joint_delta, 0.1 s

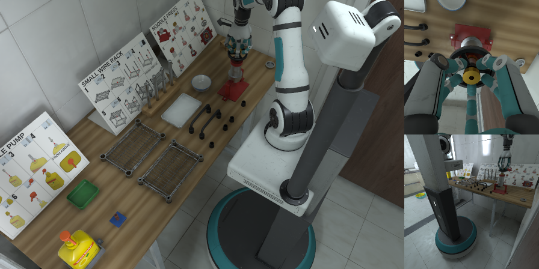R joints 44 32 97 0 51 92, 466 -386 1027, 0 0 -100, -72 -70 0, 37, tips 0 -26 147, 25 -8 147, 15 22 147, -15 22 147, -25 -8 147. Torso joints 761. Base. Camera -77 734 2093, 32 -48 -82, -83 -56 1

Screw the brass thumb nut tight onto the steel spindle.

R501499501501497239499t500499500i501499500m500500500r500500500l500500500 B500500500
